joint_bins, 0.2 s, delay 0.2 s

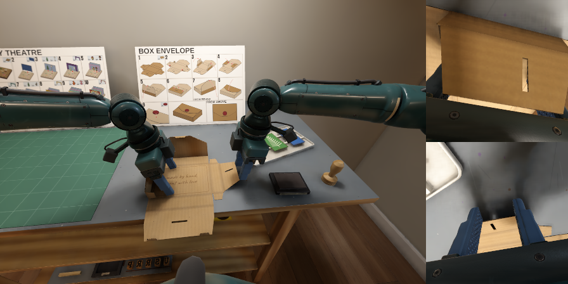R joints 100 41 -98 109 100 -80 -23, 427 -120 28, 0 13 -99, -100 0 0, 40. L joints 109 35 -112 107 108 -62 -24, 430 74 15, 0 -25 -97, 100 0 0, 80. Torso joints 253. Base. Head -6 38. Camera 114 -10 374, 78 -8 -61, -10 -99 0

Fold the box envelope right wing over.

135 103 125 117 129 113 142 92 128 128 128 128 128 128 128 186 128 128 128 128 128 128
